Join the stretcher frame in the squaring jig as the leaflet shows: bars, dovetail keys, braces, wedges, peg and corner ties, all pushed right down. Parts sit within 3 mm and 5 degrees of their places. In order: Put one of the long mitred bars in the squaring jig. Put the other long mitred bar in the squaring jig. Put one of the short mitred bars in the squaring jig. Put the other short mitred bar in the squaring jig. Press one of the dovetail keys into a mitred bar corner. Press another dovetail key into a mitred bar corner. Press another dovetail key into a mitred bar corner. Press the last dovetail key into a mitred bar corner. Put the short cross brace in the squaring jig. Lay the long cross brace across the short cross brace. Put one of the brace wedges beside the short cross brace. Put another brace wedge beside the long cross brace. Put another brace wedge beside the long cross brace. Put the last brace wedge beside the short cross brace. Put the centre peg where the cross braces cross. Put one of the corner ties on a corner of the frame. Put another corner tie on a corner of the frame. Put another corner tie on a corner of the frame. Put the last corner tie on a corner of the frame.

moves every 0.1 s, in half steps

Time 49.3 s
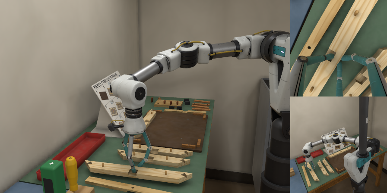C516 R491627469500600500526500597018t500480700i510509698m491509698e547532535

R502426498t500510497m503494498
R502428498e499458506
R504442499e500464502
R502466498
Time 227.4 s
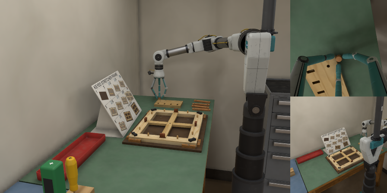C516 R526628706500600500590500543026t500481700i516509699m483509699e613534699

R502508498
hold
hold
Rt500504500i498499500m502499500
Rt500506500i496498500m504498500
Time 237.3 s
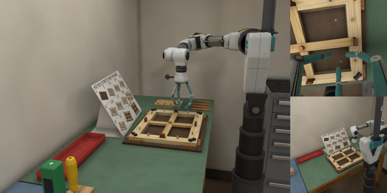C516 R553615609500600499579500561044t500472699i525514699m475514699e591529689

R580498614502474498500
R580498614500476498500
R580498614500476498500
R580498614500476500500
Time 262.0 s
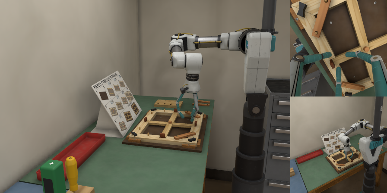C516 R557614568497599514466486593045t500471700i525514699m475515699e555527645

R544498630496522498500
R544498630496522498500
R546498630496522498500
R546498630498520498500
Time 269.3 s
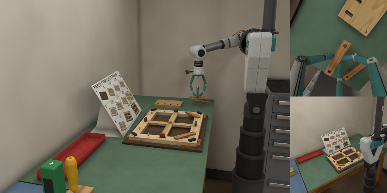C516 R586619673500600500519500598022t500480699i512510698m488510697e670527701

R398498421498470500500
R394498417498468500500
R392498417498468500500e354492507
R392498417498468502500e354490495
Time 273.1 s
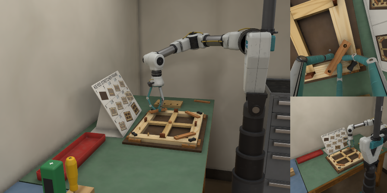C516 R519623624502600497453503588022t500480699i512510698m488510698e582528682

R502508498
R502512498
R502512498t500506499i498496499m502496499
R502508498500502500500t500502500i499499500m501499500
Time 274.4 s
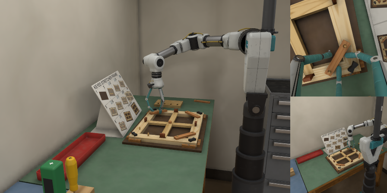C516 R519626624502600497454503589042t500473699i523514699m477514699e582529682

Ri507501502
Rm495501501
hold
Ri504501501m497501501
Ri503501501m498501501
Rm499501501
R502494498i502500501m500501500
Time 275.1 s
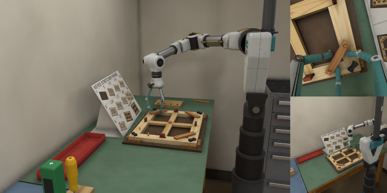C516 R519625624502600497454503589046t500473699i526514700m473514700e582529682

R502478498i501500501
R508456504500502500500t500499500i501501501m500501500
R519432513500506500500i498500500m502500500
R542434534500514500500i497500499m502499500
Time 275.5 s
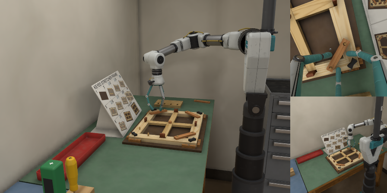C516 R520620625502600497455503589047t500472699i527515701m473515700e584526683

R569456559500522500500
R590480578502530500500
R600494587502534500500e615494566
R603496589502536500500e621494560
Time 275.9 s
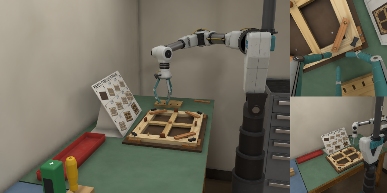C516 R533615636501600498469502595045t500472699i525515700m475514700e599523694

R602498587500536500500e629496554
R602498587500536498500
R602496587502536498500
R604498587502534498500
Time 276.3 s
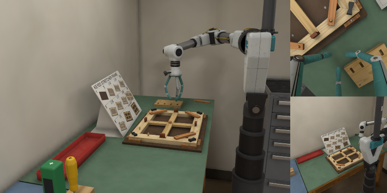C516 R550614652500600498489502599045t500472699i525515700m475514700e622523702

R602498587502534500500
R602498587502536500500
R602498587502536500500
R602498587502536498500
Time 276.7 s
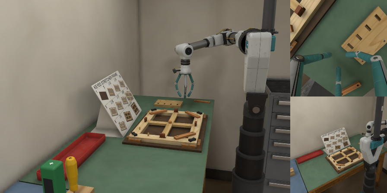C516 R567615667499600498510502599045t500472699i525515700m475514700e647525705

R602498587502534498500
R602498589502536498500
R602498589502536500500
R600498587502534500500e628516460
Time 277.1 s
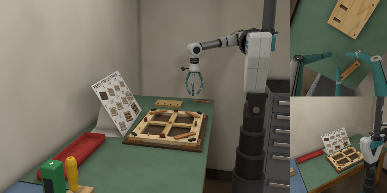C516 R582615680500600499528501596045t500472699i525515700m475514700e671527701

R598498583502534498500e616518456
R584508572502528498500
R563524553502522498500
R540540532502514500500
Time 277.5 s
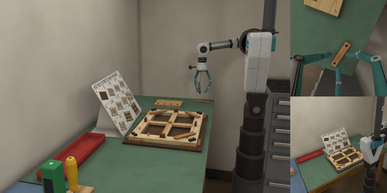C516 R598615695499600499545501589045t500472699i525515700m475514700e687529695

R519546513
R506536504
R502520498
hold
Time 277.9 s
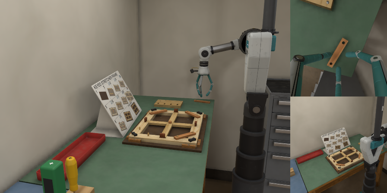C516 R602623698500600500549500587045t500472699i525515700m475514700e688529694

hold
hold
hold
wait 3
R498496498
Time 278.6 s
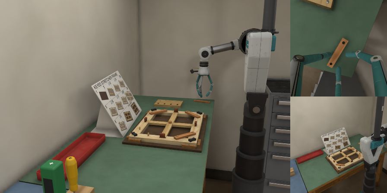C516 R602623698500600500549500587045t500472699i525515700m475514700e688529694

hold
hold
hold
hold
R502510496
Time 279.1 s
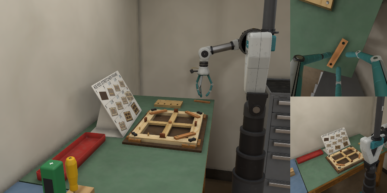C516 R601623698500600500549500587045t500472699i525515700m475514700e688529694

R502522496
R502536494500500498500
R500540496
R500540496
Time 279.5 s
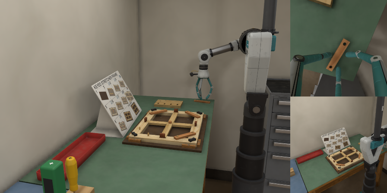C516 R601629697500600500549500587045t500472699i525515700m475514700e686528695

R500534498
R502524498
R502514496
R500506496
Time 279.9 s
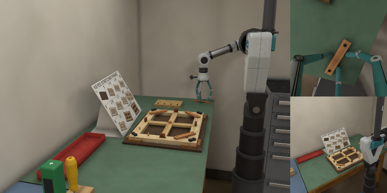C516 R601633697501600500549500587045t500472699i525515700m475514700e684528696

hold
hold
Rt500503500i498498500m503498500
Rt500505500i496497500m505497500
Rt500505500
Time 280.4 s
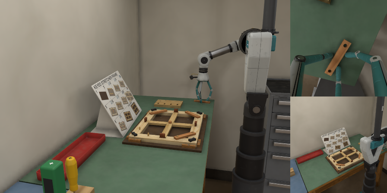C516 R601633697501600500549500587041t500475699i523514699m476514700e684528696

Rt500504500i496497500m505497500
Ri497498499m504498499
Rt500507498i492495497m509495497
Rt500509498i489494497m511494497
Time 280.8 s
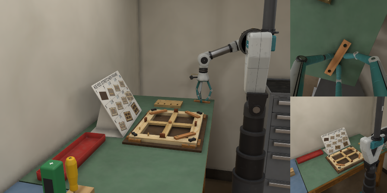C516 R601634697500600500549500587030t500479699i518511698m482511699e684528696

Ri492495498
Rt500508498i496495499m504494499
R502498498i500494500m500494500
R502494498i501494500m499494500
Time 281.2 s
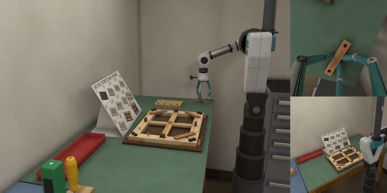C516 R601634697500600500549500587022t500479699i512510698m488510698e684528696

R502490498e508508496
R502482498
R500472496t500509498i501493499m499493499
R500462496
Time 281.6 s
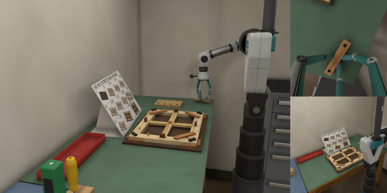C516 R601632697500600500549500587023t500479699i513510698m488510698e685529696

R500446496
R502436498i502493499m497493499
R502438498
R502450498
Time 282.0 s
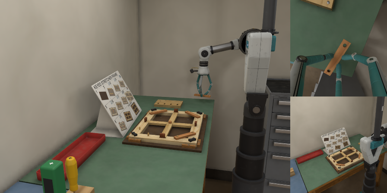C516 R601621697500600500549500587023t500478700i513509697m487508698e688529694

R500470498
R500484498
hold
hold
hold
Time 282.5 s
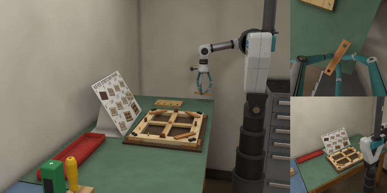C516 R601619697500600500549500587023t500478700i513508697m486508698e688529694

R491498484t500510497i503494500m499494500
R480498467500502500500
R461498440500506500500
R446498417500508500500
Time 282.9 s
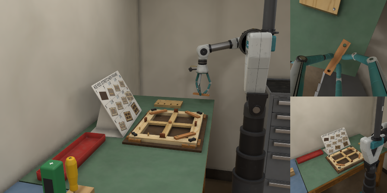C516 R599619693500600500551500586023t500478700i514509698m486508698e685528696

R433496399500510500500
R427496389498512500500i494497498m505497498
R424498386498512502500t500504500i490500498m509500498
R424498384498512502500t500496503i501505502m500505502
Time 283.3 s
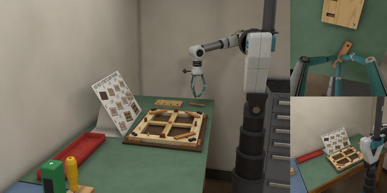C516 R585619674500600500557500582008t500489697i509505696m491504696e669527702

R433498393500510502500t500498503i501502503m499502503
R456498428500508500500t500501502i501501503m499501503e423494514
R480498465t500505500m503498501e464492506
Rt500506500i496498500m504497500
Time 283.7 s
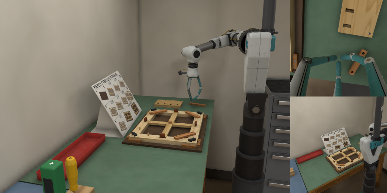C516 R577619663500600500560500580010t500490700i510506700m491506700e653526704

Rt500505500i496497500m505497500
Rt500505500i496497500m505497500
Rt500505500i496497500m505497500
R502498498500502500500t500496500i501501500m498501500
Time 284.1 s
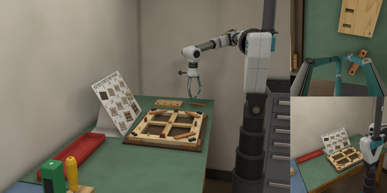C516 R577619663500600499560500580000t500495700i507504700m495503700e653526705

R502500502500510502500t500490499i507504499m492504499
R502502510498522502500t500485499i511507499m488507499
R503504520496536504500t500484500i514509500m485509500
R505506528494550506500t500488500i511507500m489507500
